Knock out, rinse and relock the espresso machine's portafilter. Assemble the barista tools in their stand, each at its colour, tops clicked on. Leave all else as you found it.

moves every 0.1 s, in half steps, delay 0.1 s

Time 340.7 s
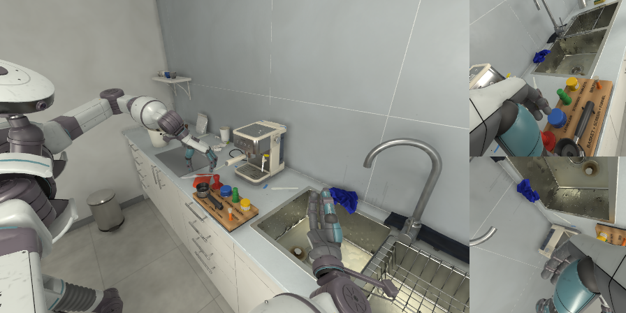C527 R556597362510429570504571571036t521530653i534586655m509586655e455581249 L455627466495600501400495500075t521490653i534395655m509394654e338559535

L541434455500520517500
L528454469499514510500
hold
L497498501
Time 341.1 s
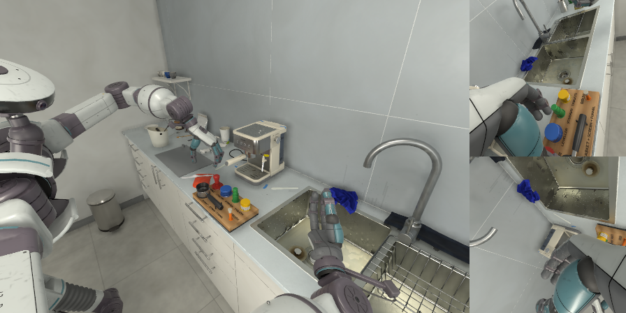C527 R556597362511429570504571571036t521530653i534586655m509586655e455581249 L462616458486599502402486511075t521490653i534394655m509394654e351550529

L497500503500500500500
hold
hold
hold
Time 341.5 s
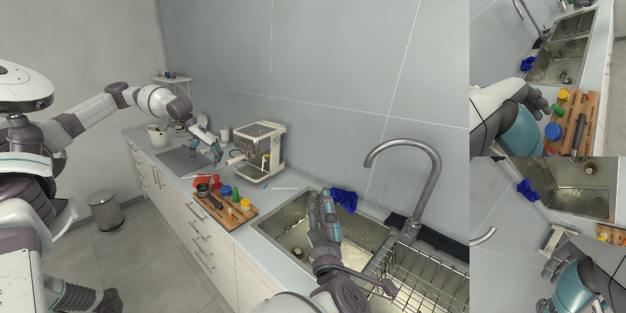C527 R556597362510430570504571571036t521530653i534586655m509586655e455581249 L462616459486599501402486511075t521490653i534394655m509394654e351550529

hold
hold
hold
hold
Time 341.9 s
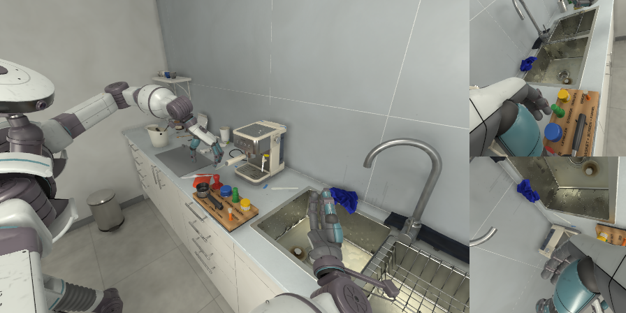C527 R556597362510429570504571571036t521530653i534586655m509586655e455581249 L462616459486599502402486511075t521490653i534394655m509394654e351550529

hold
hold
hold
hold
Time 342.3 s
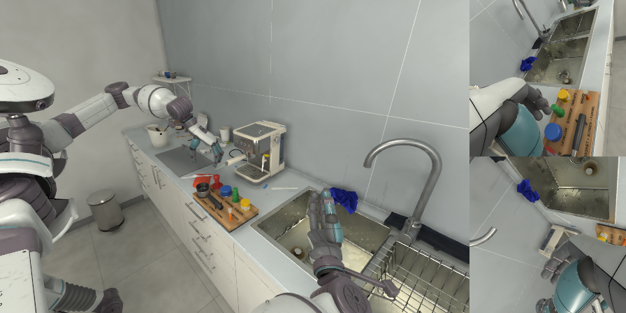C527 R556597362510429570504571571036t521530653i534586655m509586655e455581249 L462616459486599502402486511075t521490653i534394655m509394654e351550529

hold
hold
hold
hold
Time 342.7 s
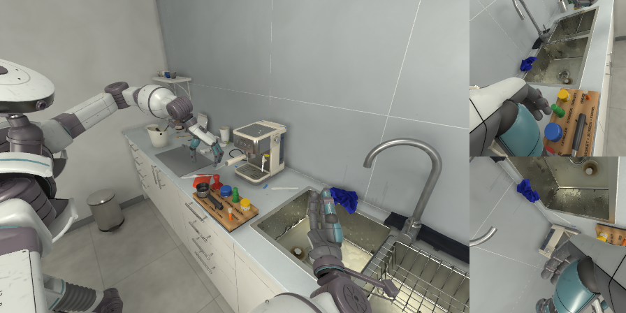C527 R556597362510429570504571571036t521530653i534586655m509586655e455581249 L462616459486599502402486511075t521490653i534394655m509394654e351550529

hold
hold
hold
hold
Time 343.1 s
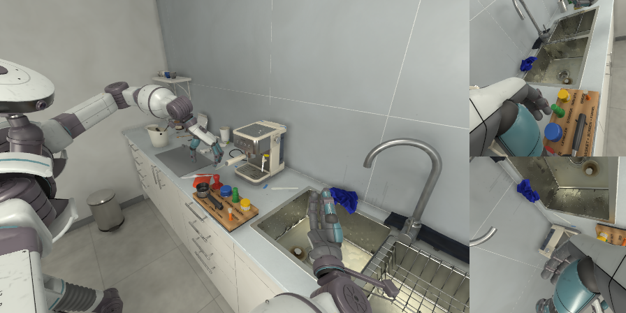C527 R556597362510429570504571571036t521530653i534586655m509586655e455581249 L462616459486599502402486511075t521490653i534394655m509394654e351550529

done
